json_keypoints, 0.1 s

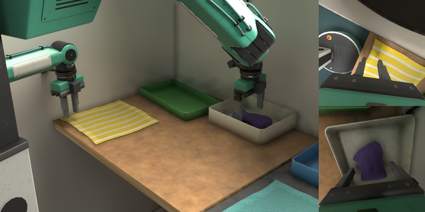R 702 -217 55, 6 -2 -100, 98 -21 7, 104. L 375 293 49, 1 -1 -100, 100 4 1, 34. Base. Camera -484 -729 639, 73 55 -41, 59 -81 -2
{"right": {"points": [694.5, -215.1, 174.9, 641.9, -204.2, 51.1, 762.5, -229.8, 59.3]}, "left": {"points": [373.3, 293.5, 169.2, 401.5, 293.7, 49.5, 347.7, 291.7, 48.9]}, "base": [0.0, 0.0, 0.000]}

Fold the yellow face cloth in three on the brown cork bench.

{"right": {"points": [677.8, -203.9, 212.2, 624.4, -193.3, 88.7, 745.2, -217.9, 96.1]}, "left": {"points": [373.2, 293.3, 169.2, 401.4, 293.6, 49.5, 347.6, 291.8, 48.9]}, "base": [-0.1, 0.1, 0.000]}
